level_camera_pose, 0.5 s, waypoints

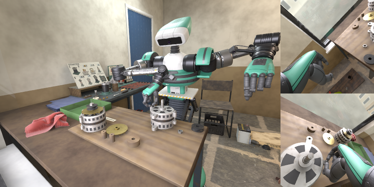R 49 272 721, 2 100 0, -90 2 -43, 2, tips 18 34 106, 18 57 108, 7 45 63, -10 43 56, -22 42 51. L 398 151 477, 1 100 0, 73 0 69, 19, tips 15 -23 124, 15 -71 125, 6 -44 74, -10 -40 66, -21 -39 60. Base. Camera 371, -1 25 97, 100 5 0
R512568430502600500410502457002t500500500i500500500m500500500r500500500l500500500 L599538369501600500573500569019t500500500i500500500m500500500r500500500l500500500 B500500500

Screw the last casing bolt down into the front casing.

R512568430502600501410502456010t500494500i500505500r500499500 Lr500500499
